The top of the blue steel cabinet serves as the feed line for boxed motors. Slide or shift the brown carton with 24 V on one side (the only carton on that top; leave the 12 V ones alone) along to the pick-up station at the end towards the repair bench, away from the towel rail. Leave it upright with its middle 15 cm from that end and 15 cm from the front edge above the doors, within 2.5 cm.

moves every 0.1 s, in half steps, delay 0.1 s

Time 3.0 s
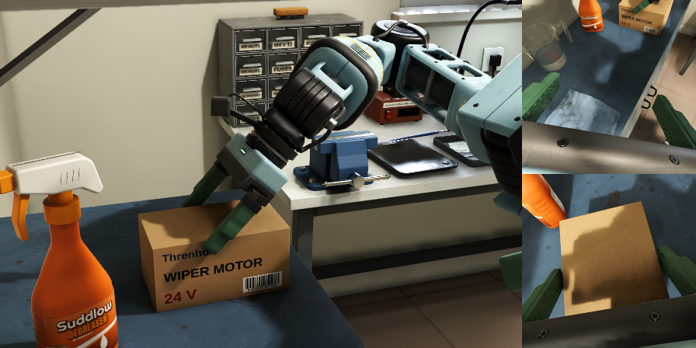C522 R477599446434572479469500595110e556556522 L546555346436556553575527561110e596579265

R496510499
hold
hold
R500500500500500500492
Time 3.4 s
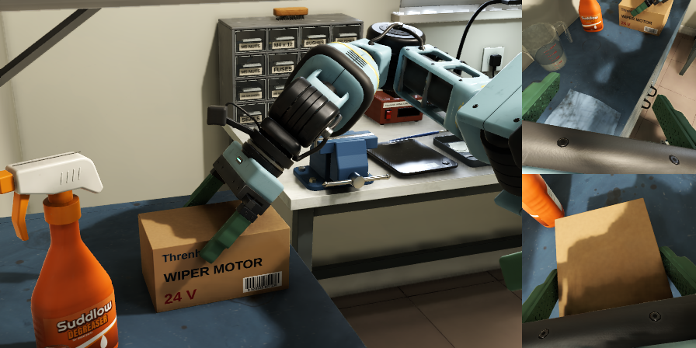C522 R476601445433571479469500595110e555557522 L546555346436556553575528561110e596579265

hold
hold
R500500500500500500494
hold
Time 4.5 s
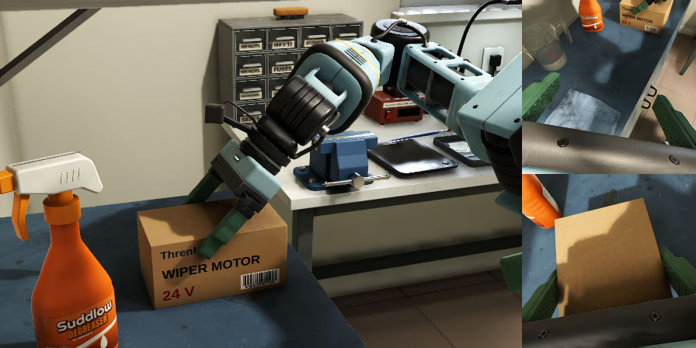C522 R475601448433571478469500595105e557556522 L546555346436556553575527561110e596579265

R476500566
R476500566e530488505
R478500565
R478500565
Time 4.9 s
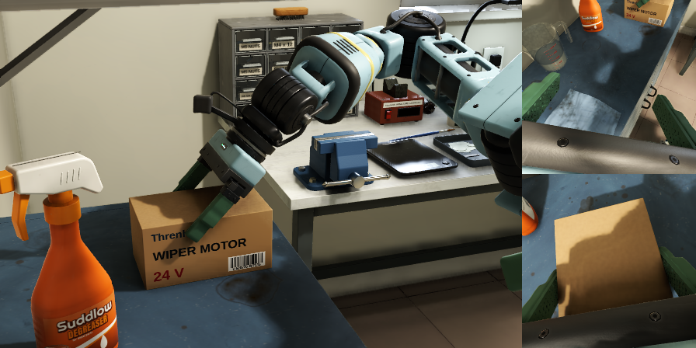C522 R470601462433571478469500595105e565552524 L546555346436556553575527561110e596579265

R478500567
R476498564
R477498562
R480498557
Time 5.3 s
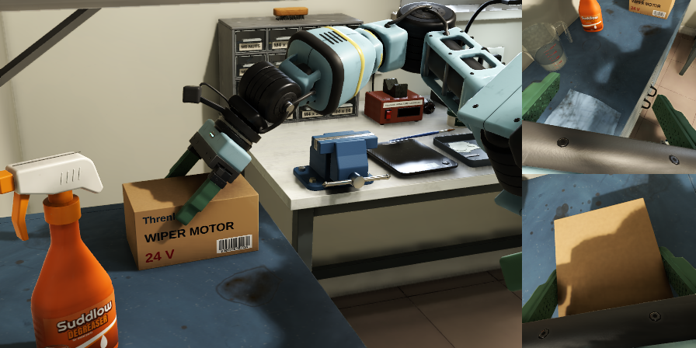C522 R465601473433571478468500595105e568550524 L546555346436556553575527561110e596579265

R483498543
R489498528
R494498515500500500500
hold
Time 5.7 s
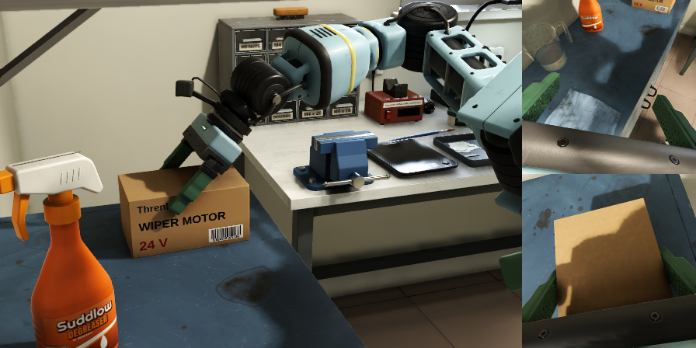C522 R462601481433571478468500595105e569549524 L546555346436556553575527561110e596579265

hold
hold
R502498500500500500510
hold
hold
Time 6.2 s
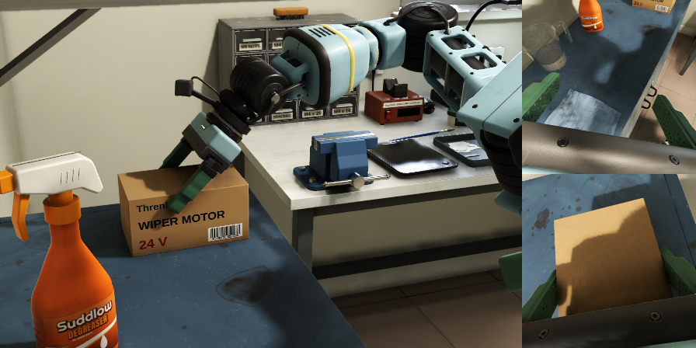C522 R462601481433571478469500595108e569549524 L546555346436556553575527561110e596579265

hold
R500498500
R508488502
R518476504
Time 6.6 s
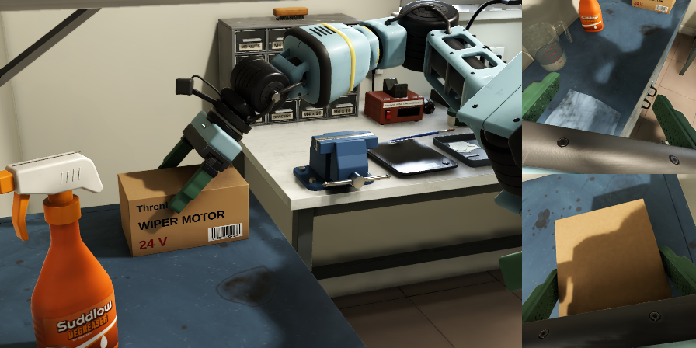C522 R463600482433571478469500595110e570549524 L546555346436556553575527561110e596579265

R533458510e536494503
R544442515
R552434517
R555434517
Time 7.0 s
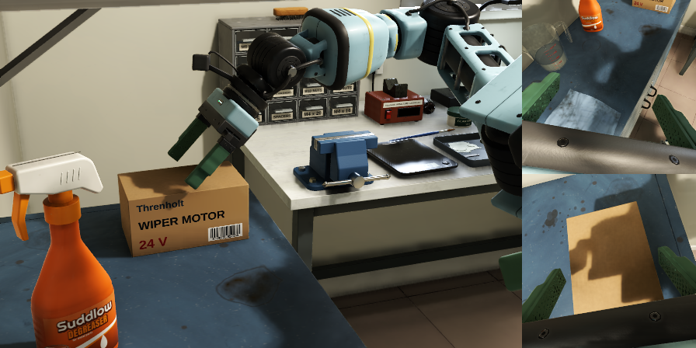C522 R472588485433571478469500595110e581546525 L546555346436556553575527561110e596579265

R557436518
R556442516
R542458512
R529474509
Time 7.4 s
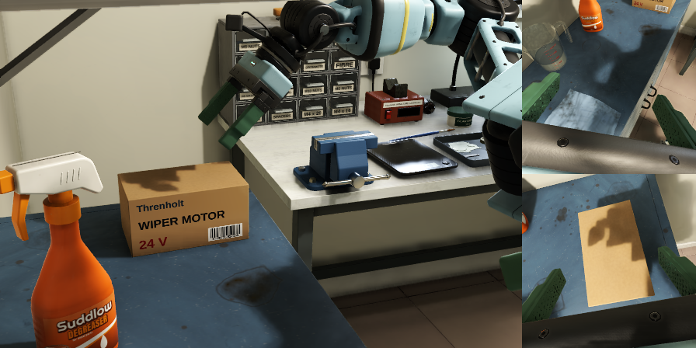C522 R482577488433571478469500595110e591544524 L546555346436556553575527561110e596579265

R513488505500500498500
hold
R500500500
hold
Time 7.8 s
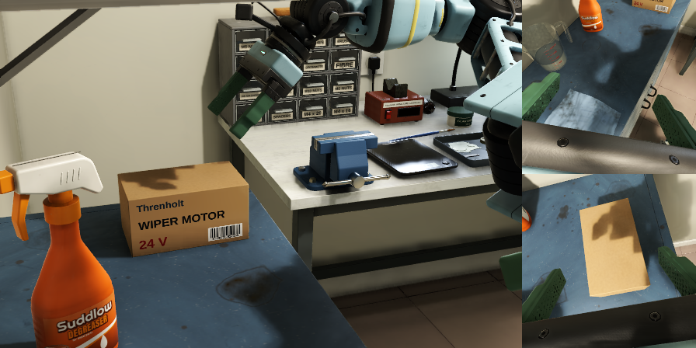C522 R485574489434572478469500595110e595544523 L546555346436556553575527561110e596579265

hold
hold
hold
hold
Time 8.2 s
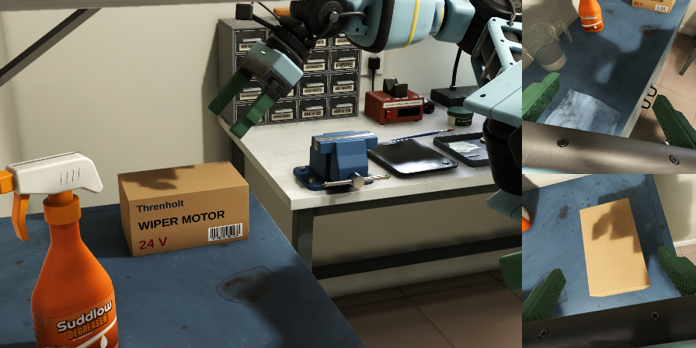C522 R485574489434572478469500595110e595544523 L546555346436556553575527561110e596579265

hold
hold
hold
hold
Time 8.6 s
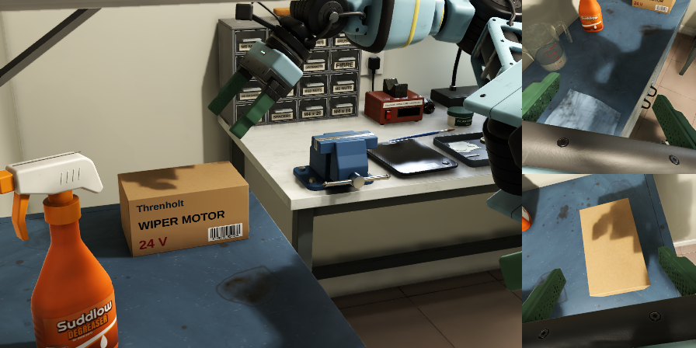C522 R485574489434572478469500595110e595544523 L546555346436556553575528561110e596579265

done
